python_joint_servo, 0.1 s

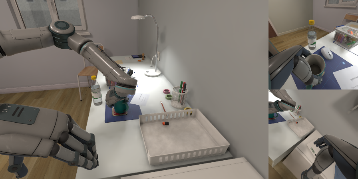R joints 142 30 49 119 80 45 -132, 489 0 929, 0 0 -100, 88 47 0, 93, tips 15 -10 122, 21 103 119, 4 105 123, -13 105 119, -28 101 98. L joints 101 53 49 84 42 125 -7, 465 461 749, 16 57 -81, 99 -10 13, 64, tips 14 -7 123, 21 -86 123, 4 -85 123, -13 -81 120, -28 -81 106. Torso joints 706. Camera 648 -130 1152, -15 86 -48, 99 16 -2
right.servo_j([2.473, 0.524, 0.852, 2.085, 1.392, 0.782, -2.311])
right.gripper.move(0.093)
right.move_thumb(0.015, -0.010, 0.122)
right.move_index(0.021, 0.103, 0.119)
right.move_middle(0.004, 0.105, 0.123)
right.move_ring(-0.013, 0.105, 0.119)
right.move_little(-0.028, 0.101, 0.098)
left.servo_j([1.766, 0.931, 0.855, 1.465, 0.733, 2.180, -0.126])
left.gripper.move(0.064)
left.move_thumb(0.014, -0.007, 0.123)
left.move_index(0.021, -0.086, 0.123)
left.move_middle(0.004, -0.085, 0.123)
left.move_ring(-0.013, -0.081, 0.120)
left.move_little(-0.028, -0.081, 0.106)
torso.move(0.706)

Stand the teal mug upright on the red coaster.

right.servo_j([2.473, 0.525, 0.852, 2.086, 1.392, 0.782, -2.311])
left.servo_j([1.768, 0.933, 0.855, 1.467, 0.732, 2.180, -0.127])
left.gripper.move(0.049)
left.move_thumb(0.014, -0.018, 0.122)
left.move_index(0.021, -0.082, 0.123)
left.move_middle(0.004, -0.081, 0.123)
left.move_ring(-0.013, -0.079, 0.120)
